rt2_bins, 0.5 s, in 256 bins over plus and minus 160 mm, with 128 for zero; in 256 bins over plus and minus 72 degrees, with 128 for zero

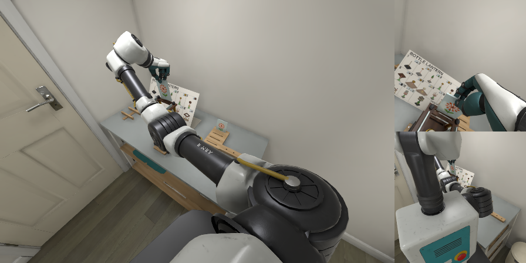R 660 -349 1149, 11 -13 -99, 29 -95 15, 0, tips 15 42 124, 24 54 125, 6 54 125, -10 43 56, -22 42 51. Base. Head -41 46. Camera 65 -56 1476, 51 -46 -73, -66 -75 1

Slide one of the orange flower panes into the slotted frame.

0 128 128 121 128 128 128 255 128 127 129 128 128 128 128 128 128 128 128 128 128 128 128 128 128 128 128 128
